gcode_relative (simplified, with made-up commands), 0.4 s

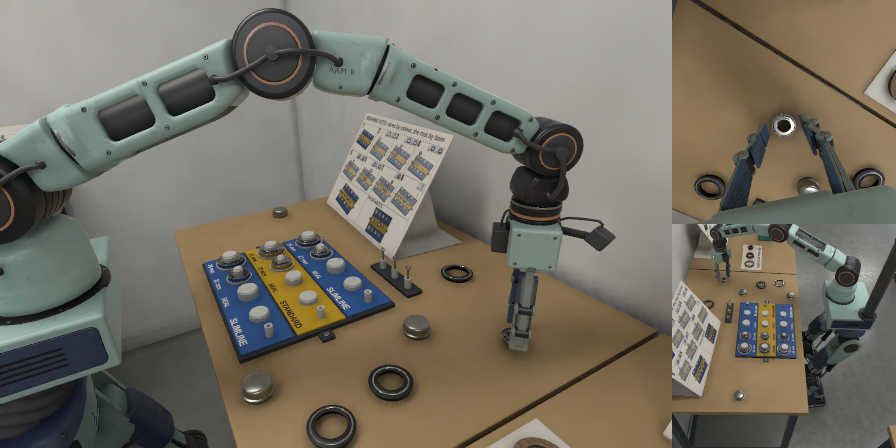R 647 -257 24, 0 -1 -100, -71 -70 1, 55. Base. Camera 188 -591 435, 39 83 -40, 89 -45 -6

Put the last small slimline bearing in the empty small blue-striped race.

G91 G1 X-0.2 Y0.1 Z-7.7
